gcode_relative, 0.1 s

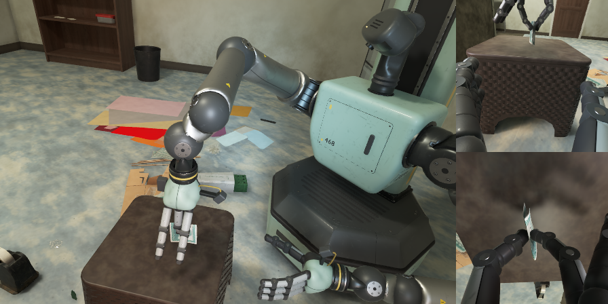R 627 -68 333, 0 -1 -100, 71 71 0, 0, tips 0 -12 146, 23 93 137, 0 4 148, -23 93 137. L 475 83 267, 69 -72 -1, -72 -69 0, 126, tips 0 76 145, 23 -74 147, 0 -74 147, -23 -74 147. Camera 857 370 841, -53 -68 -51, -81 57 8

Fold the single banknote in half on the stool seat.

T1 G91 G1 X2.8 Y2.3 Z3.8
